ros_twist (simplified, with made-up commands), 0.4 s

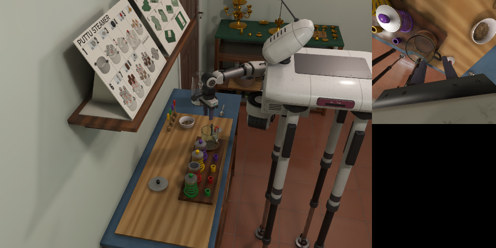R 511 -160 991, 0 1 -100, 70 -71 -1, 40. Base. Camera 277 1387 2113, 18 -78 -60, -98 -21 -2

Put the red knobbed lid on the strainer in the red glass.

twist: {linear: {x: -0.046, y: -0.194, z: -0.104}, angular: {x: 0.02, y: -0.01, z: 0.00}}
gripper: {position: 0.040}
cmd_vel: {linear: {x: 0.000, y: 0.000}, angular: {z: 0.000}}
